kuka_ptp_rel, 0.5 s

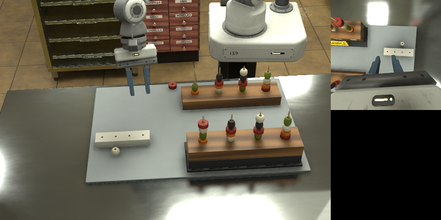R joints 38 30 92 24 46 115, 589 -329 1081, 36 9 -93, 22 -98 0, 33. Torso joints 554. Camera 1651 -162 1930, -75 -7 -65, -6 100 -4

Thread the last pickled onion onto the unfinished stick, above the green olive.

PTP_REL {A1 0.29, A2 15.38, A3 -14.47, A4 -0.55, A5 -1.96, A6 4.44}
